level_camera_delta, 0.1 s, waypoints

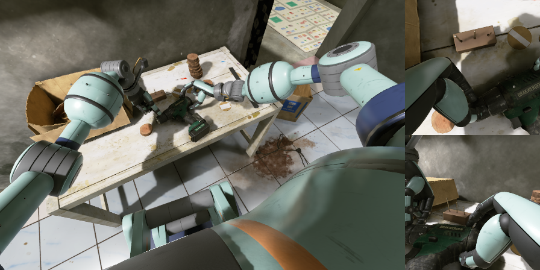R -64 560 515, -68 72 -14, -56 -37 74, 42, tips 15 14 124, 25 71 126, 7 71 126, -10 43 55. L -173 557 444, 62 70 -36, 45 -69 -56, 6, tips 15 -30 124, 16 -58 124, 7 -44 71, -10 -40 63. Camera 597, 0 85 52, 100 0 0

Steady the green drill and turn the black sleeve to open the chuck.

R500500501500501500486t506528494i498487497m499486495r500499501 L501502500500500500524t500515501i499480501m500500503r500500503
